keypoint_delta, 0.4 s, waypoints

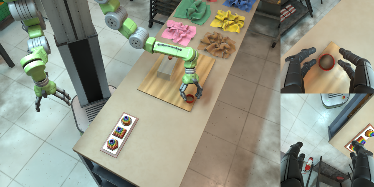R -440 963 626, 4 99 -11, 97 -1 22, 126, tips 18 -74 147, 18 74 147, -18 74 147, -18 -74 147. L 276 1174 801, 9 84 -54, -99 0 -17, 60, tips 18 38 147, 18 -38 147, -18 -39 147, -18 39 147. Base. Camera 1237, -2 82 58, 100 2 0

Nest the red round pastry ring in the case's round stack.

R500500500i500500500m500500500 L500516500508500502492500498t500494500i500506500m500506500r500494500 B500500500
